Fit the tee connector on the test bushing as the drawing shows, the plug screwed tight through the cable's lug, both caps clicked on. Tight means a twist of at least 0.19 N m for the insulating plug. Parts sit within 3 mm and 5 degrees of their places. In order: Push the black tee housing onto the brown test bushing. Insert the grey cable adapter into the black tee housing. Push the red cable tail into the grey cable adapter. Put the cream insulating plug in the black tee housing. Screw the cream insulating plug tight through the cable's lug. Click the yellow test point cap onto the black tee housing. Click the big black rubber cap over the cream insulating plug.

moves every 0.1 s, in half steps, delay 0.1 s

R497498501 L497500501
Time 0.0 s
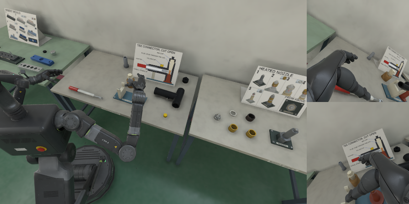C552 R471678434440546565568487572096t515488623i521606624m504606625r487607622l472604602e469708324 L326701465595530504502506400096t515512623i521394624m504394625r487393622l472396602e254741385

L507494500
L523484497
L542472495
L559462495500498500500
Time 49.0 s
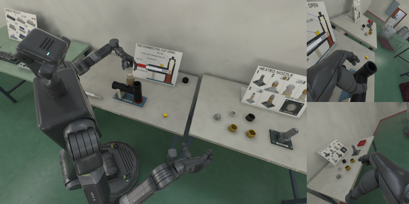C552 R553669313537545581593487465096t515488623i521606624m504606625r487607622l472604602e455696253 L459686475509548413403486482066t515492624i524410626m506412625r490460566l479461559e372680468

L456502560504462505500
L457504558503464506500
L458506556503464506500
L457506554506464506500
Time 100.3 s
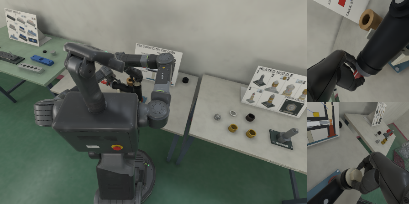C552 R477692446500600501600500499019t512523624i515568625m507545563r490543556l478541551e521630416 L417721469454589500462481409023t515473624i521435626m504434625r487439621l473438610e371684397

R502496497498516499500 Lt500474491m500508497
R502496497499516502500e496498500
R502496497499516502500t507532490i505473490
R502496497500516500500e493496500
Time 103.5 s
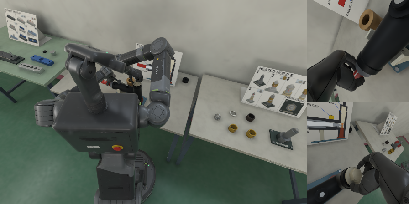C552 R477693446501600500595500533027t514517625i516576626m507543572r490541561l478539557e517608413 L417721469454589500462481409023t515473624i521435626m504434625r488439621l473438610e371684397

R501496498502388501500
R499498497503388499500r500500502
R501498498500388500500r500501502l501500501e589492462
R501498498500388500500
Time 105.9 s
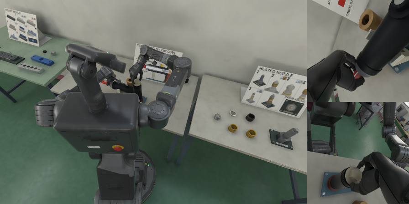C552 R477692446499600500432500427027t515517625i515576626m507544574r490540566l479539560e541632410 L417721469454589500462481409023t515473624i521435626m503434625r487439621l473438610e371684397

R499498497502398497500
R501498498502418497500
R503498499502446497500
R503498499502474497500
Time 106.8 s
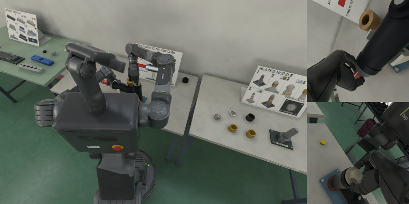C552 R477692446500600500509500400027t515517625i515576626m507544574r490540566l479539560e521632416 L417721469454589500462481409023t515473624i521435626m503434625r487439621l473438610e371684397

Rt500505500i500493500
Rt500505500i500498500
Rt500505500
Rt501506499i501491498
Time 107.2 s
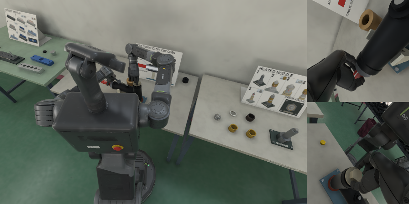C552 R477692446500600500509500400020t515523625i515572626m507544574r490540566l479539560e521632416 L417721469454589500462481409023t515473624i521435626m503434625r487439621l473438610e371684397

Rt502517495i503478494m500500498r500500497l500500498
Rt503527491i505468489m500500497
R501498498500512500500t503530489i505466487m500500497r500500497l501500497e503494499
R501498498500534500500m500500497r500500497
R504498498502564501500m500500497r500500497l501501498
R505498499502590501500t505530490m500500497r500500497l500500498e573506482 Le501500503
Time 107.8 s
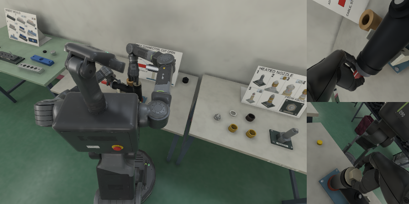C552 R476692446501600500498500400017t514525624i520570626m507544570r490540563l479540557e523631416 L417721469454589500462481409023t515473624i521435626m503434625r487439621l473438610e371684397

R504498498502606501500t509530490m500500497r500500497l500500498
R503498499501614503500e597496464 Le502500504
R503498499501614503500t511530490m500500497r500501497l500501498
R503498499502614501500e594482450 Le503500502
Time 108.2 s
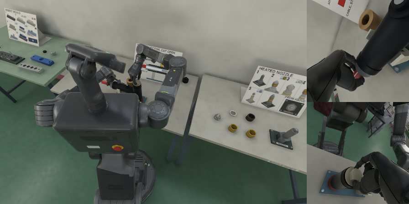C552 R476692446501600501433501426017t511525624i522569626m507544567r490540559l479540554e540632411 L417721469454589500462481409023t515473624i521435626m503434625r487439621l473438610e371684397

R504496498502612501500t512530489m500500497l500501498
R504496498501608503500e565462452
R502498497501596503500t512531489m500501498r500501499l500501498e541440461
R502498497502576501500 Li500520492m501506498
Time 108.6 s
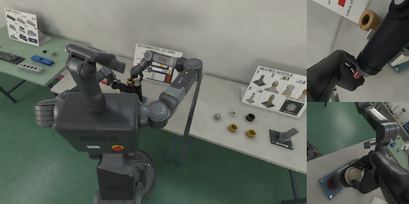C552 R476692446501600500400501498017t514524624i522569626m507544563r490541557l478541552e557626400 L417721469454589500462481409023t515473624i521435626m503434625r487439621l473438610e371684397

R500496496500560500500
R500498496500554500500i499467487r499501499e483430493
R500498496500554500500
R500498493500550500500e470438499 Lt500473491i498518493
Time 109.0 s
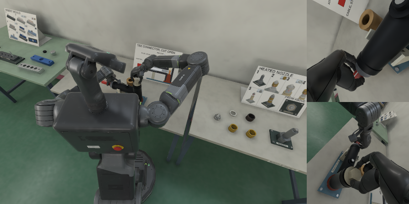C552 R477693447501600500411500545018t518524624i519569626m507545562r490542556l478542551e557613397 L417721469454589500463481409023t515473624i522436625m504434625r487439621l473438610e371684397

R499498495500546500500i505470489r500501500e491482499
R499498495500546500500t501530489e508520502
R499496495502546501500e516542505
R499498495502552501500e516554509
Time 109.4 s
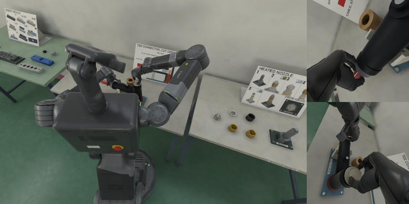C552 R477693446501600500431501573018t522524624i514569625m507545562r490543556l478542551e555607397 L417721469454589500463481409023t515473624i522436625m504434625r487439621l473438610e371684397

R498498496500574500500t500530489i506469488e502564520
R499496497500596500500
R498496496502608501500
R497496498502612501500t499530489
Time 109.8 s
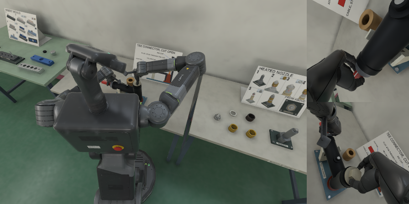C552 R477693446500600500477500597018t521524624i514569625m507545562r490543556l478542551e554618401 L417721469454589500463481409023t515473624i521436625m504434625r487439621l473438610e371685397

R498496499500614500500e405508551
R498496499501616498500e397498546
R498496499501614498500
R498496499500614500500e409504528
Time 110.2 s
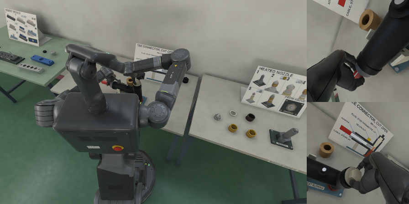C552 R477693446499600500555500583018t518523624i515569625m507545562r490543556l478542551e537619411 L417721469454589500463481409023t515473624i521436625m504434625r487439621l473438610e371684397

R501496498498614499500e419500520
R501496498498608499500e429500514
R501496498498580499500e451500509
R501496498500550500500e468488502
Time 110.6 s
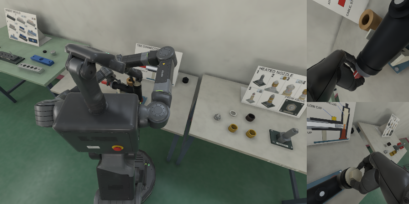C552 R477693446500600501598500518018t516523624i515569625m507545562r490543556l478542551e520620415 L417721469454589500462481409023t515473624i521436625m504434625r487439621l473438610e371684397

R501496498500536500500e477488500
R501496498498532499500e479490500
R501496498498532499500
R499496497497532501500t503531489i505469488e486500501
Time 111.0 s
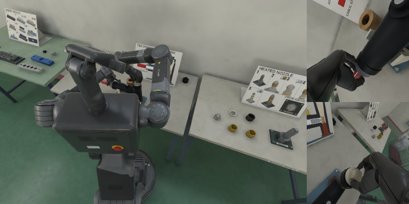C552 R477693446501600501599500487018t516524624i515569625m507545562r490543556l478542551e515618416 L417721469454589500463481409023t515473624i521436625m504434625r487439621l473438610e371684397

R500498496497532501500e457452491
R501498498499540502500e423412478
R502496501502552501500t508531489i495469487e409420473
R501494503502540501500t513531490i493470487e438458480
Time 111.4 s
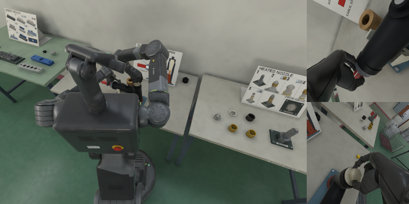C552 R476693446501600500592499462016t509525623i527567626m507545562r490543556l478542551e506609414 L417721469454589500463481409023t515473624i521436625m504434625r487439621l473438610e371684397

R502494501499518502500t517531489
hold
Rt510532489i505470489
R501498498500500500500
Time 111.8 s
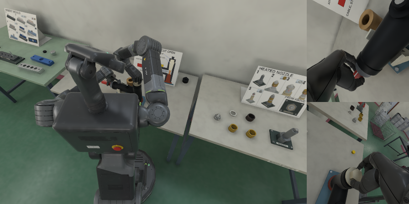C552 R477693446501600500584500446018t517523624i514569625m507545562r490543556l478542551e498603411 L417721469454589500462481409023t515473624i521436625m504434625r487439621l473438610e371684397

Rt504532489
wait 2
Rt503529490
Rt501515496i502485496
R500496500499500502500t501500500i500501500
R500498500t500499500
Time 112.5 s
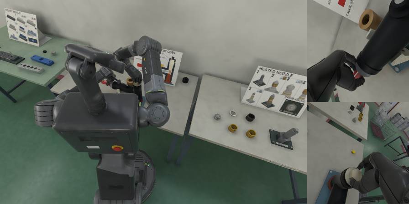C552 R476693446501600501584500446018t518524624i514570626m507545562r490543556l478542551e498603411 L417721469454589500463481409023t515473624i521436625m504434625r487439621l473438610e371684397

R501498498499496502500t500498500i500501500 Lt501473491i499519493m500506499
R502498497500478500500t500498500i500501500e509500501
R500498496500454500500t501497500i501502500e523502504
R501498494498426499500t499494500i501505500m500499505r500500503l500499501e546510508
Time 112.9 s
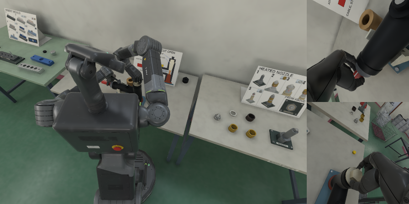C552 R477693446501600501587500451022t518522624i514573626m507545562r490543556l478542551e499603411 L417721469454589500462481409023t515473624i522436625m504434625r487439621l473438610e371684397

R503498495498406499500t498496500i501503500m500498507r500499504l501498505e568520510
R502500497500396500500m500499508r500498507l500498504e585534510
R503498499502394501500t498500500m500500506r500499504l501499506e588532505
R502498501502394501500m500500505r500500503e587528497
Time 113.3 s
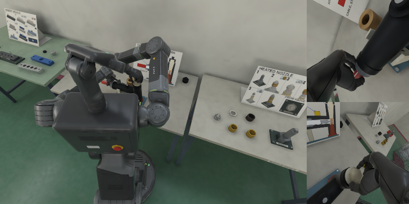C552 R477693446501600500599499513028t516517624i515577626m507543569r490542560l478540554e512607413 L417721469454589500462481409023t515473624i522436626m504434625r487439621l473438610e371684397

R500498500500394500500r500500502l501499504
R501498498500394500500r500500502l500500502
R501496498502394501500
R501498498502394501500r500499501l500500501e586490464
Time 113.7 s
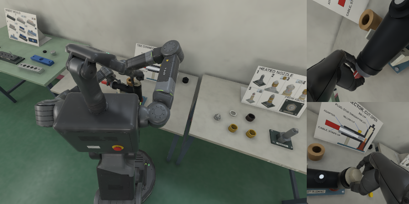C552 R476693446501600500561500579027t515517624i515577626m507543574r490541564l479539559e530609410 L417721469454589500462481409023t515473624i522436626m504434625r487439621l473438610e371685397

R501498498500394500500r500499501
R501498498500394500500e581498457
R503498499500398500500
R503498499500412500500r500500501e545486466
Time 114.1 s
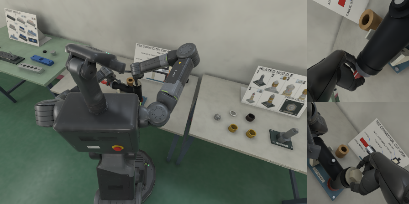C552 R476693446501600500487500599027t515517624i515577626m507543574r490540565l479539560e547608402 L417721469454589500463481409023t515473624i522436626m504434625r487439621l473438610e371684397

R503498499499428502500
R501498498499438502500
R500498500499444502500e487468495
R499496502502452501500
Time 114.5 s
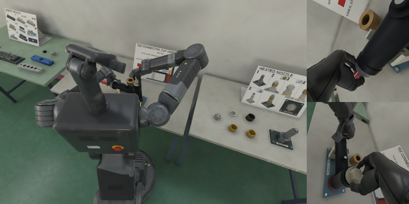C552 R477693446501600500435501576027t515517624i515577626m507543574r490540566l479539560e553604397 L417721469454589500463481409023t515473624i522436626m504434625r487439621l473438610e371684397

R501496503502458501500e518530501
R501498498500460500500e541572501
R502500497500458500500e541586501
R502498497500452500500
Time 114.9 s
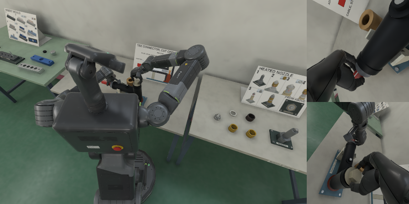C552 R476693446501600500414501551027t515517624i515577626m507543574r490540566l479539560e556609397 L417721469454589500462481409023t515473624i522436626m504434625r487439621l473438610e371684397

R502498497500440500500
R499498497500428500500
R499500497500416500500
R498498499500404500500e452544539
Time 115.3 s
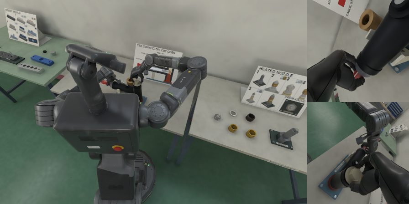C552 R477693446501600500401501512027t515517624i515577626m507543574r490540566l479539560e559624399 L417721469454589500463481409023t515473624i522436626m504434625r487439621l473438610e371684397

R498498499500396500500
R498498496500392500500e415520550
R498500496500392500500
R499498497501394498500e400506544
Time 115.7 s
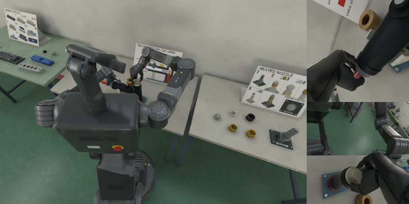C552 R477693446500600500419500442027t515517624i515577626m507543574r490540566l479539560e546632408 L417721469454589500463481409023t515473624i522436625m504435625r487439621l473438610e371684397

R501500498502402497500
R501496498502420497500
R501498498501448498500e450494515
R503498499501476498500
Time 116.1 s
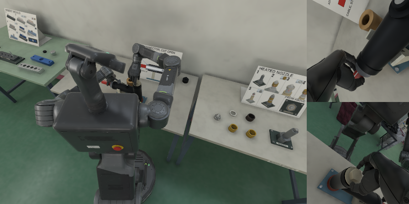C552 R476693446499600500475500403027t515517624i515577626m507543574r490540566l479539560e529633415 L417721469454589500462481409023t515473624i522436626m504434625r487439621l473438610e371684397

hold
hold
Lt502473490r500502500
Rt500505500i500494499
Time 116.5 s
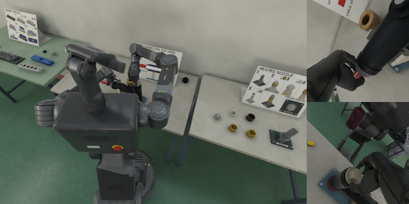C552 R477693446500600500485500401027t515517624i515577626m507543574r490540566l479539560e526632415 L417721469454589500462481409023t515473624i522436626m504434625r487439621l473438610e371684397

hold
Ri500494500
Rt500504500i500501500
Ri500501500
Rt500499500i500499500
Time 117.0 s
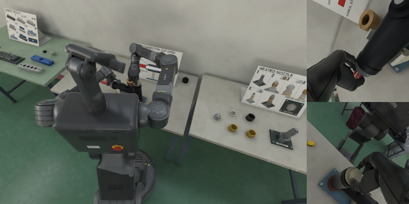C552 R477693446500600500485500401021t515522624i515573625m507543574r490540566l479539560e526632415 L417721469454589500462481409023t515473624i522436626m504434625r487439621l473438610e371684397

Rt500510498i501487498m500500499r500500499l500500499
R500498496t501522494i503475494m500500497r500500497l501500497
Rt503530490i505468489 Lt502473491i498520492m501507497r500503499
Rm500500497r500500497
R501498498500512500500t503531489i503469488m500500497r500500497l501500497
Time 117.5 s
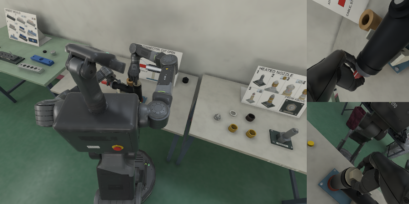C552 R476693446500600500485500401018t515524624i517570626m507543571r490540564l479539558e526632415 L417721469454589500462481409023t515473624i521436626m504435625r487439621l473438610e371684397

R504498498501532498500m500500497
R504498498500560500500t506531489m500500497r500500497
R501498498502586501500m500500497r500500497l500500498e570498478
R501498498502602501500 Lt501472490m500505498r501501500
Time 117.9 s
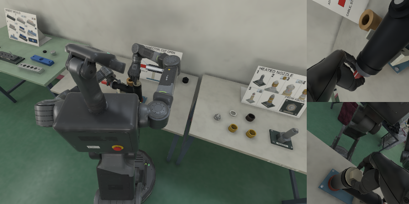C552 R477693446501600500463501407017t515524624i514570625m507543568r490540561l479539555e531633414 L417721469454589500462481409023t516474624i520436625m505435625r487440621l473438610e371684397

R501498498502608501500m500500497r500501497l500501498e593490459
R501498498501608503500
R503498499501610503500e580476449
R501498498501602503500m500501498r499501499l500501499
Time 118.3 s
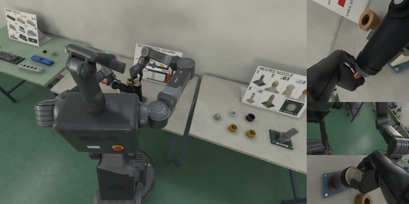C552 R476693446501600501409501458017t516524624i515570625m507543565r490541558l479540552e550631406 L417721469454589500462481409023t515474624i520436625m504435625r487440621l473438610e371684397

R501496498502588501500e538454467
R501498498500580500500e516436477
R500498500502568501500t503530489m500501500r500501499l500501499
R501496498502556501500e487428490
